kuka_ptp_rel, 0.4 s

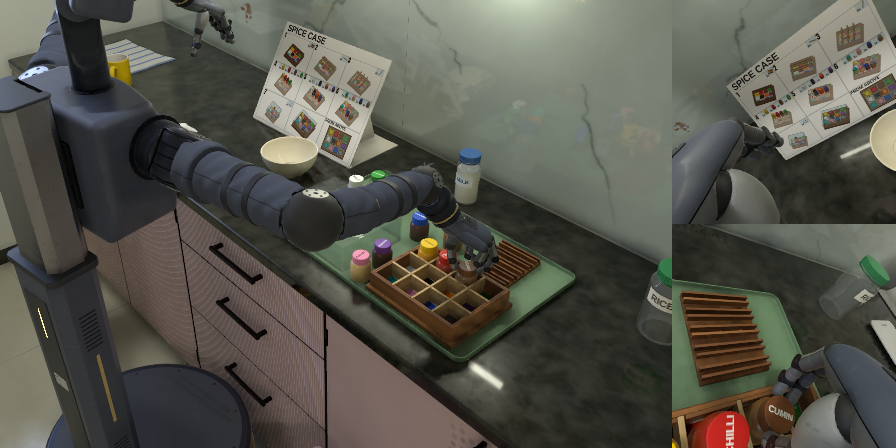R joints 55 100 -70 101 57 -58 72, 419 -636 77, 1 1 -100, 58 -82 0, 33, tips 14 22 124, 24 70 125, 6 69 125, -10 43 56, -22 42 51. L joints 107 44 -70 116 80 -102 69, 479 149 334, 0 0 -100, -100 0 0, 96, tips 15 12 123, 21 -106 124, 4 -106 125, -13 -107 122, -28 -104 102. Torso joints 633. Base. Camera -621 -1148 960, 63 52 -57, 64 -77 0

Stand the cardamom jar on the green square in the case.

R: PTP_REL {A1 6.65, A2 -1.09, A3 -0.78, A4 3.00, A5 1.01, A6 -4.63, A7 -3.89}
R: GRIP(48.3)
R: SET_thumb({thumb_x 0.4, thumb_y -6.0, thumb_z 0.0})
R: SET_index({index_x 0.0, index_y 7.1, index_z 0.0})
R: SET_middle({middle_x 0.0, middle_y 8.4, middle_z 0.0})
R: SET_ring({ring_x 0.1, ring_y -2.0, ring_z 6.2})
R: SET_little({little_x 0.1, little_y -1.7, little_z 4.5})
L: PTP_REL {A1 -0.10, A2 0.01, A3 -0.06, A4 -0.02, A5 -0.10, A6 0.09, A7 -0.03}
